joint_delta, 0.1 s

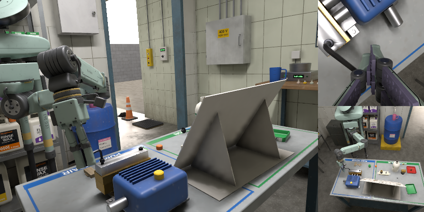R joints -33 97 74 88 96 96 -96, 829 -107 133, 28 -2 -96, 64 -74 20, 0. Torso joints 590. Base. Camera 1293 -399 361, -60 77 -20, 79 60 -6

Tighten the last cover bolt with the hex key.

R472493485575491516454500 T499 B500500500
